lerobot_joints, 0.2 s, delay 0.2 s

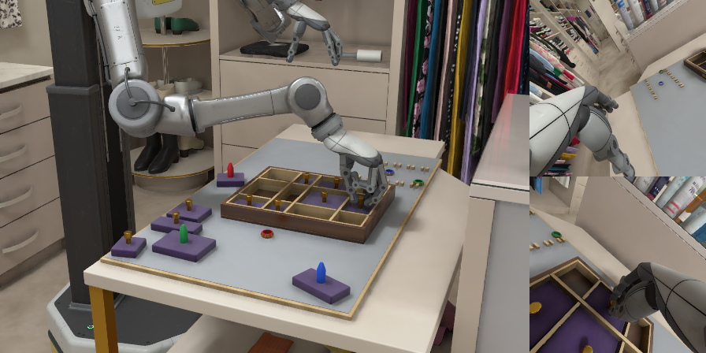R joints 13 27 -13 93 15 -63 23, 641 -374 58, 2 0 -100, 100 -7 2, 9, tips 17 41 135, 26 64 135, 6 70 135, -11 43 71. L joints 33 35 -58 141 12 -110 76, 475 105 242, 0 0 -100, -100 0 0, 104, tips 9 10 133, 25 -112 135, 6 -113 135, -11 -113 131. Torso joints 785. Base. Camera 701 -1606 563, -19 92 -35, 98 20 0
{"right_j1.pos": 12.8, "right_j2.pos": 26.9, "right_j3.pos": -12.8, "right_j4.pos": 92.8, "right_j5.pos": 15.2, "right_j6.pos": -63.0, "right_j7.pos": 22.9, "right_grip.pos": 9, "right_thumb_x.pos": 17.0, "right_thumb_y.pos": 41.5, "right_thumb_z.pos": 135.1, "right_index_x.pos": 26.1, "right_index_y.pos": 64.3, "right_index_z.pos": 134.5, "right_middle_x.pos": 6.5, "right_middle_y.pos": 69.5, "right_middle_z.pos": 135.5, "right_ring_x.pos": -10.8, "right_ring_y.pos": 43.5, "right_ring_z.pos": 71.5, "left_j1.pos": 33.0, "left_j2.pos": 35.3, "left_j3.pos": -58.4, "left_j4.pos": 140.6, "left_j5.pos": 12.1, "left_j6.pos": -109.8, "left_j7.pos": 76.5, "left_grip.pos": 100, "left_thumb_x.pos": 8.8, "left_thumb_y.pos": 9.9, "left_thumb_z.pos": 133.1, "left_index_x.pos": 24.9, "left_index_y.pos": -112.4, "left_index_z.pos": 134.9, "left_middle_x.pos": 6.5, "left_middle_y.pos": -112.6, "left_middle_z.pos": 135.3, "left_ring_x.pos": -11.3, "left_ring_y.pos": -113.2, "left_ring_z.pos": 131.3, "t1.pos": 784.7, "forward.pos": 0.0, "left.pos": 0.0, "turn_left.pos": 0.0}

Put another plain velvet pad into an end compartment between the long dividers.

{"right_j1.pos": 12.8, "right_j2.pos": 26.9, "right_j3.pos": -12.8, "right_j4.pos": 92.8, "right_j5.pos": 15.2, "right_j6.pos": -63.1, "right_j7.pos": 22.9, "right_grip.pos": 10, "right_thumb_x.pos": 16.6, "right_thumb_y.pos": 40.5, "right_thumb_z.pos": 135.3, "right_index_x.pos": 26.0, "right_index_y.pos": 65.1, "right_index_z.pos": 134.5, "right_middle_x.pos": 6.5, "right_middle_y.pos": 70.5, "right_middle_z.pos": 135.5, "right_ring_x.pos": -10.8, "right_ring_y.pos": 43.5, "right_ring_z.pos": 71.9, "left_j1.pos": 33.0, "left_j2.pos": 35.3, "left_j3.pos": -58.4, "left_j4.pos": 140.6, "left_j5.pos": 12.1, "left_j6.pos": -109.8, "left_j7.pos": 76.5, "left_grip.pos": 100, "left_thumb_x.pos": 8.8, "left_thumb_y.pos": 9.9, "left_thumb_z.pos": 133.1, "left_index_x.pos": 24.9, "left_index_y.pos": -112.4, "left_index_z.pos": 134.9, "left_middle_x.pos": 6.5, "left_middle_y.pos": -112.6, "left_middle_z.pos": 135.3, "left_ring_x.pos": -11.3, "left_ring_y.pos": -113.2, "left_ring_z.pos": 131.3, "t1.pos": 784.7, "forward.pos": 0.0, "left.pos": 0.0, "turn_left.pos": 0.0}
